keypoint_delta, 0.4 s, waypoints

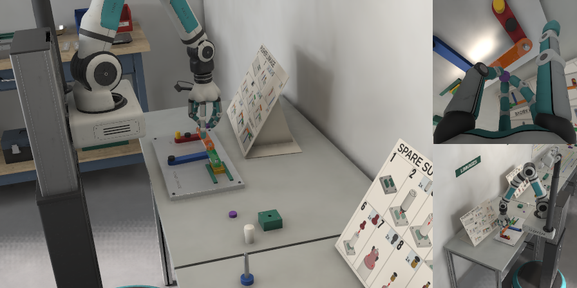R -79 709 1684, 0 100 1, 98 0 20, 17, tips 0 -17 146, 95 -31 143, 10 13 146, -10 13 146, -89 -29 145. Base. Camera 803, -3 42 91, 100 7 0

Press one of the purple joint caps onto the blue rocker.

R506499419513501507485501490t500509495i505498496m496494496r505493496l500500500 B500500500
